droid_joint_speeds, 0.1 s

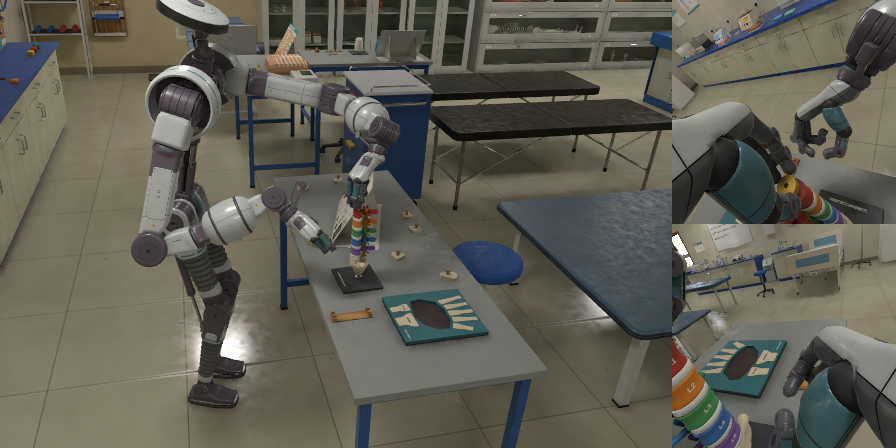R joints -8 20 -5 134 -18 -72 102, 517 -300 175, 66 25 -71, 35 -94 -1, 7, tips 24 39 134, 27 78 136, 9 54 92. L joints 87 9 -83 79 107 -70 -53, 600 -239 320, 0 1 -100, 46 89 1, 22, tips 23 -36 153, 34 -79 154, 9 -79 155. Torso joints 562. Base. Camera 606 -2115 1210, -4 89 -46, 100 6 3

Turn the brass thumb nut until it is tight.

[0.00, 0.01, 0.02, 0.00, 0.02, 0.01, 0.00, 0.94, 0.000, 0.000, 0.000, 0.000, 0.000, 0.000, 0.000, 0.000, 0.000, 0.29, 0.23, -0.44, 0.51, -0.59, 0.83, 1.79, 0.77, 0.000, 0.000, 0.000, 0.000, 0.000, 0.000, 0.000, 0.000, 0.000, -0.001, 0.000, 0.000, 0.00]
